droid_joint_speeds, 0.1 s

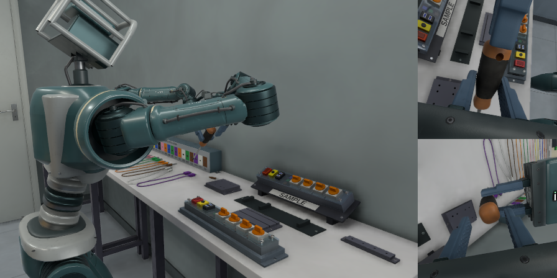R joints 104 41 -91 100 -53 58 -127, 459 -24 1120, 0 71 -71, -1 71 71, 50. L joints 99 41 -91 102 -60 58 -36, 457 29 1075, 0 -66 -75, -100 0 0, 32. Torso joints 398. Base. Camera -197 -939 1288, 56 81 -18, 82 -57 -1

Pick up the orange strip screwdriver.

[-0.12, -0.20, -0.09, 0.02, -0.18, -0.24, 0.12, 0.55, 0.00, 0.00, 0.00, 0.00, 0.00, 0.00, 0.00, 1.00, 0.000, 0.000, 0.000, 0.00]
